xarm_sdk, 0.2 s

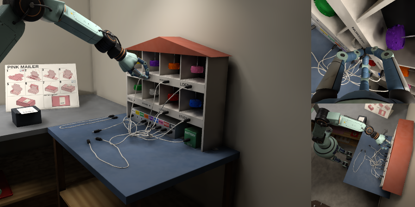R 709 91 266, 77 -6 -64, 26 -89 39, 9, tips 0 -6 145, 13 8 146, -10 13 146. Base. Camera -17 -975 454, 58 78 -24, 80 -59 1
arm.set_servo_cartesian([708.6, 90.9, 265.8, 148.7, -41.5, 38.1])
arm.set_gripper_position(54)
arm.move_thumb(0.0, -6.4, 145.2)
arm.move_index(12.8, 7.7, 146.4)
arm.move_middle(-9.6, 13.2, 145.5)
base.move(0.0, 0.0, 0.0)

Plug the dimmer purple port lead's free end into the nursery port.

arm.set_servo_cartesian([713.1, 93.6, 265.8, 149.2, -41.9, 33.3])
arm.set_gripper_position(0)
arm.move_thumb(0.0, 6.5, 137.9)
arm.move_index(12.9, 7.8, 146.5)
arm.move_middle(4.4, -5.5, 134.4)
